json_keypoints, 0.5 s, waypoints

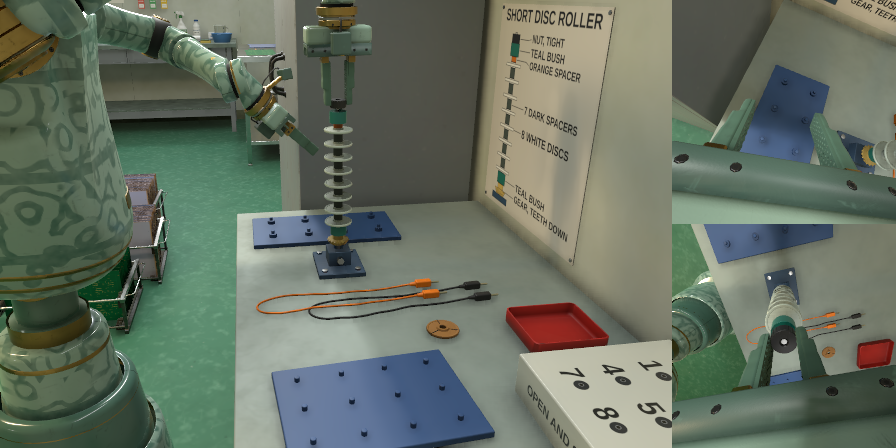R 519 45 330, 2 1 -100, 99 -11 1, 26. L 514 256 195, 72 2 -69, 3 -100 1, 63. Base. Camera 211 -945 501, 27 89 -37, 96 -29 0
{"right": {"points": [517.0, 44.2, 450.1, 495.7, 47.9, 329.7, 541.9, 42.6, 330.4]}, "left": {"points": [427.3, 254.4, 278.1, 515.0, 214.9, 195.2, 512.6, 297.8, 194.7]}, "base": [0.0, 0.0, 0.000]}

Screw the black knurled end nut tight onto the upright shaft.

{"right": {"points": [516.5, 45.0, 450.5, 487.9, 49.3, 330.1, 549.0, 42.4, 331.0]}, "left": {"points": [427.3, 253.9, 278.1, 515.0, 214.4, 195.2, 512.6, 297.4, 194.8]}, "base": [0.0, 0.1, 0.000]}
